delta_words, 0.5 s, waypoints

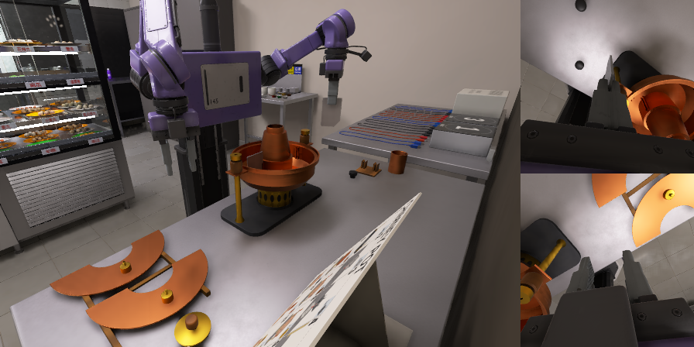R -183 233 555, 0 100 0, -91 0 -41, 40. L 231 149 889, 1 100 0, -32 0 -95, 2. Base. Camera 455, -1 41 91, 100 2 0

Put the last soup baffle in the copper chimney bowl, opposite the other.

R right 0 L left 78 up 32 near 41 ccw 38 close 2 B500500500
